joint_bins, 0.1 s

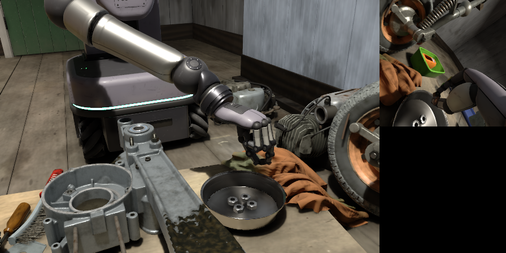R joints 72 7 75 56 21 22 -108, 643 111 175, 31 15 -94, 81 48 34, 3, tips 12 28 104, 13 50 105, 5 38 55, -8 36 48. Torso joints 156. Camera 1096 -178 465, -87 30 -39, 34 94 -4

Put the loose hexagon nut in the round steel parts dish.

128 127 127 127 128 127 128 0 128 128 128 128 128 128 128 128 128 128 128 128 128
